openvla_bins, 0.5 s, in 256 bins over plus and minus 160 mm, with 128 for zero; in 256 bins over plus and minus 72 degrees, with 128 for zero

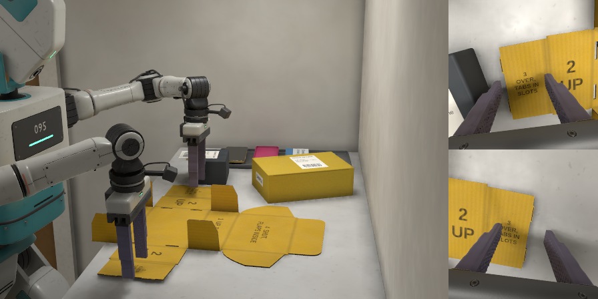R -182 228 1275, 3 94 34, -20 34 -92, 70. L -76 84 1764, 0 97 22, -20 22 -95, 70. Base. Camera 1411, -1 -96 -28

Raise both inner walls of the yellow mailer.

128 145 133 128 128 128 140 128 145 133 128 128 128 140 128 128 128
